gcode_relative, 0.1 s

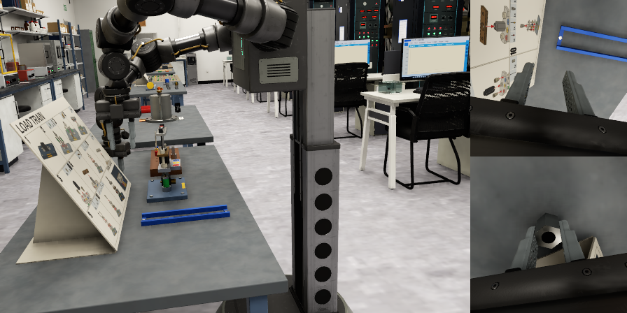R 587 -151 790, 0 0 -100, -97 24 0, 30. L 500 263 991, 0 0 -100, -100 2 0, 42. Base. Camera 351 1436 1242, -13 -96 -25, -99 14 -5

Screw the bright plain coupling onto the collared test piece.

T1 G91 G1 X-2.4 Y-1.0 Z8.6 A0.0 B0.0 C1.7 S0.0
